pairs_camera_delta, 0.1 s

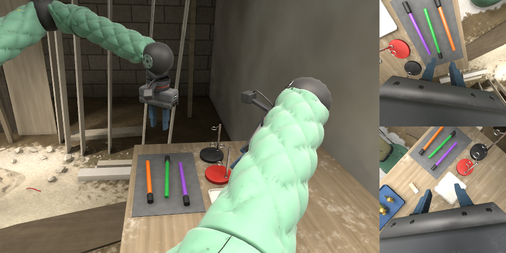R 124 76 603, -41 58 70, 50 -51 71, 56. L -97 -7 796, -4 87 48, -90 -24 36, 34. Camera 560, 3 -88 -48

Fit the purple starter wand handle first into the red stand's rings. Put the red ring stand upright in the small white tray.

R: position x=+18 y=-3 z=+36 rotation rx=+2.3 ry=+4.6 rz=+8.5 | L: position x=+29 y=+38 z=-27 rotation rx=-0.2 ry=-8.7 rz=-5.0
